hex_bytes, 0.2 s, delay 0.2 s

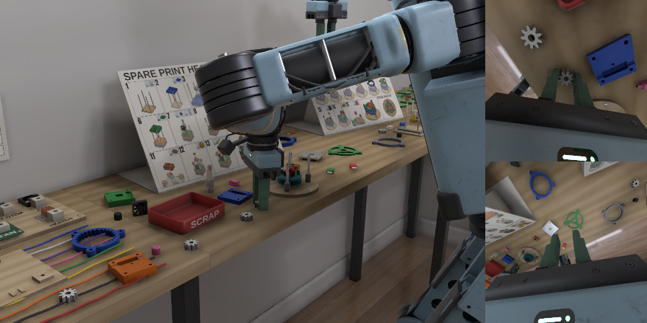R 232 132 1496, -1 100 0, 85 1 52, 23. L 38 417 1031, -1 100 0, -28 0 96, 25. Base. Camera 429, 0 30 95, 100 0 0

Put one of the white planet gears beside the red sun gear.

800800800800800800CAA7FA81468A8057F585CFF3800800800
